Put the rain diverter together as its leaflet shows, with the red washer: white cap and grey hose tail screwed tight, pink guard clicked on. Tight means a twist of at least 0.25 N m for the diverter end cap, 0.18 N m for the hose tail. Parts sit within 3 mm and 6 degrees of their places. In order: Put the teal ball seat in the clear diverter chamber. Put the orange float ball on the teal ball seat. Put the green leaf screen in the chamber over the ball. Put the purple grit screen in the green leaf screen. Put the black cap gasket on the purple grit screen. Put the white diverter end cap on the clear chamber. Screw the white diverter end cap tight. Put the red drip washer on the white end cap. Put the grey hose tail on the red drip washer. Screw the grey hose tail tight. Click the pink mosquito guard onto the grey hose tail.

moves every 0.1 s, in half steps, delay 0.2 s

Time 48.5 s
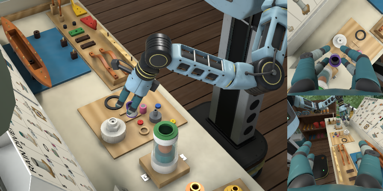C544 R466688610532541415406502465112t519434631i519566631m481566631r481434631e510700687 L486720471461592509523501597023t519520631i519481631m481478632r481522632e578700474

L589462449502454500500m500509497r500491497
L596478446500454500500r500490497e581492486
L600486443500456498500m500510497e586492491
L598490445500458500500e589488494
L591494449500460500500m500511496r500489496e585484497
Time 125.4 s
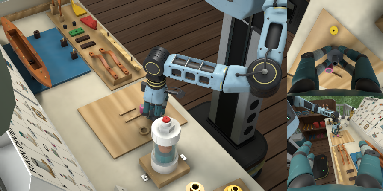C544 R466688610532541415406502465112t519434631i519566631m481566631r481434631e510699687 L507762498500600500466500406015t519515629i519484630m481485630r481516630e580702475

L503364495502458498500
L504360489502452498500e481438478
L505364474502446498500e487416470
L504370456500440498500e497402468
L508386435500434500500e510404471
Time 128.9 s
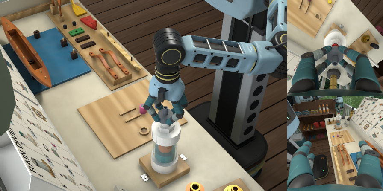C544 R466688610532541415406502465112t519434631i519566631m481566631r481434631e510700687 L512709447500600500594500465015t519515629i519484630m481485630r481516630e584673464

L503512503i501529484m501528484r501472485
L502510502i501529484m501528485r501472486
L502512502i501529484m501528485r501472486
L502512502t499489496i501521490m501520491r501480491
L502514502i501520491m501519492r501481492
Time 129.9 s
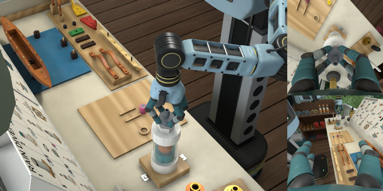C544 R466687610532541415406502465112t519434631i519566631m481566631r481434631e510699687 L513714450501600500594499465016t519516630i519484630m481484630r481517630e586675464

Lt499483493i501527486m501527486r501473486
Li501527486m501527486r502473486
Lt499484493i502527486m502526486r502473486
Li502527486m502526486r502473486
Li502527486m502526486r502473486
Li502527486m502526486r502473486
Li502527486m502527486r502473486
Li502527486m502527486r502473486
L502504502500506500500i502526487m502526487r502474487
L502504500500518500500t499485494i502525487m502525487r502475487
L502504500500544500500i502525487m502524488r502475488
L502504500500580500500t499486494i502525487m502524488r502476488
L502504500500610500500i502524488m502524488r502476488
L502504500500628500500i502524488m502523488r502476488
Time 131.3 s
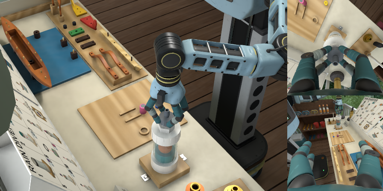C544 R466688610532541415406502465112t519434631i519566631m481566631r481434631e510699687 L513714450501600500588499452015t519515630i519485630m481485630r481516630e586675464

L502504500500636500500i502524488m502523488r502476488
L500504500500638500500i502524488m502523488r502476488
L500504500500638500500i502524488m502523488r502476488
L500504500500636500500i502524488m502523488r502476488
L500504500500636500500i502524488m502523489r502476489
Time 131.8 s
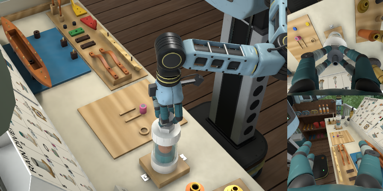C544 R466687610532541415406502465112t519434631i519566631m481566631r481434631e509699687 L513714450500600499516499401015t519516630i519484630m481485630r481516630e586675464

L500504500500636500500i502524488m502523488r502476488
L500504500500638500500i502525488m502524488r502476488
L500504500500638500500i502525487m502524488r502476488
L500504500500638500500i502525487m502524488r502476488
L500504500500636500500i502525487m502524488r502476488
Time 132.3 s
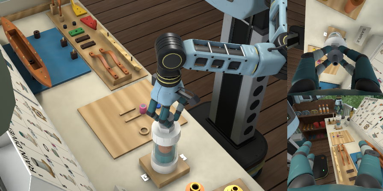C544 R466687610532541415406502465112t519434631i519566631m481566631r481434631e509699687 L513714450500600500427500431015t519516630i519484630m481485630r481516630e586674464

L500504500500636500500i502525487m502524488r502476488e502492500
L500504500500638500500i502525487m502524488r502476488
L500504500500638500500i502525487m502524488r502475488
L500504500500638500500i502525487m502524488r502475488
L500504500500636502500i502525487m502524488r502475488
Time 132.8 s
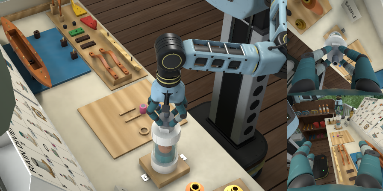C544 R466687610532541415406502465112t519434631i519566631m481566631r481434631e510699687 L513714450500600500402500522015t519515630i519484630m481485630r481516630e587673464

L500504500500636502500i502525487m502524488r502475488
L500504500500638500500i502525487m502524488r502475488
L500504500500638500500i502525487m502524488r502475488
L500504500500638500500i502525487m502524488r502475488
L500504500500636500500i502525487m502524488r502475488
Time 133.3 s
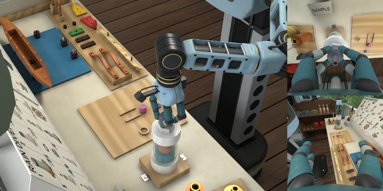C544 R466687610532541415406502466112t519434631i519566631m481566631r481434631e510699687 L513714450500600500463500593015t519515630i519484630m481485630r481516630e587672464

L500504500500636500500i502525487m502524488r502475488
L500504500500638500500i502525487m502524488r502475488
L500504500500638500500i502525487m502524488r502475488
L500504500500638500500i502525487m502524488r502475487
L500504500500614500500i502525487m502524488r502475487
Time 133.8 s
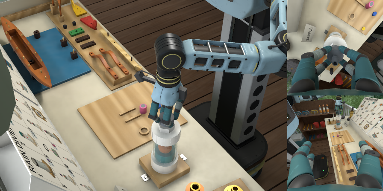C544 R466687610532541415406502465112t519434631i519566631m481566631r481434631e510699687 L513715450500600500556500583015t519515630i519485630m481485630r481516630e587672464

L500504500500572500500t499485494i502525487m502524488r502475487
Li502525487m502524488r502475487
Li502525487m502524488r502475487
Li502525487m502524488r502475487
Li502525487m502524488r502475487
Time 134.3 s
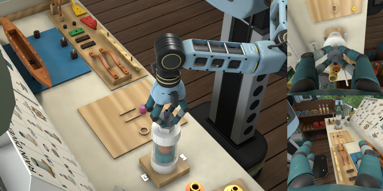C544 R466687610532541415406502465112t519434631i519566631m481566631r481434631e510699687 L513715450500600500593500536015t519515630i519485630m481485630r481516630e587672464

L502500500i502525487m502524488r502475487
Li502525487m502524488r502475487
Li502525487m502524488r502475487
Li502525487m502524488r502475487
Li502525487m502524488r502475487
Li502525487m502524488r502475487
Li502525487m502524488r502475487
Li502525487m502524488r502475487
Lt499486495i502524488m502523489r502476488
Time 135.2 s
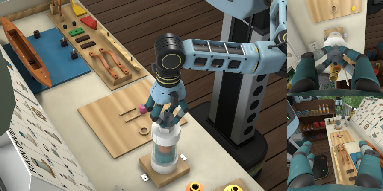C544 R466687610532541415406502466112t519434631i519566631m481566631r481434631e510699687 L513715450500600500593500536015t519515630i519485630m481485630r481516630e587672464

Lt499493498i501512496m501512496r501488496
L502502500500498500500t500501500i500499500m500499500r500501500
L502504500500492500500t500502500i500498500m500498500r500502500
L502504500500486500500t500504500i500496500m500496500r500504500
L502504500500456500500t500507500i500492500m500492500r500508500
L502502500500414500500t500509500i500490500m500490500r500509500
L502500502500378500500i500493501m500493501r500506501
L502498502500358500500t499503501i500497501m500497501r500502501
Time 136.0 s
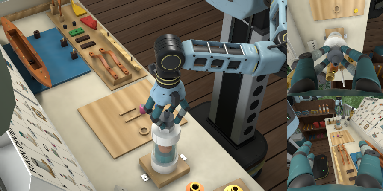C544 R466688610532541415406502466112t519434631i519566631m481566631r481434631e510699687 L512715450500600500590500544025t519521630i519480630m481480630r481521630e587672464

L502496502500352500500
L502496502500350500500
L502496502500348500500t500499500
L502496502500348500500
L502496500498348500500
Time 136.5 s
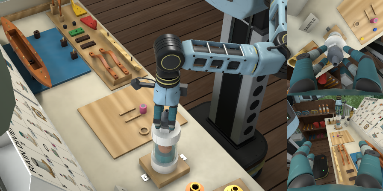C544 R466687610532541415406502466112t519434631i519566631m481566631r481434631e510699687 L512715450500600500504500600038t518527631i519473631m481473631r481527631e586673464

L502498500498350500500
L502498500498350500500
L502500502500350500500
L502500502500348500500
L502500502500348500500
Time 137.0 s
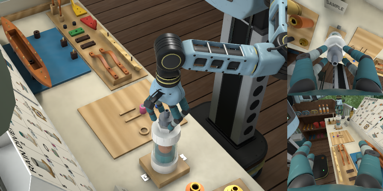C544 R466687610532541415406502466112t519434631i519566631m481566631r481434631e510699687 L512714450500600500414500550037t518526631i519473631m481473631r481527631e586674464

L502498502500348500500
L502500502500348500500e500498500
L502500502500348500500
L502498500500350500500
L502498500500350500500
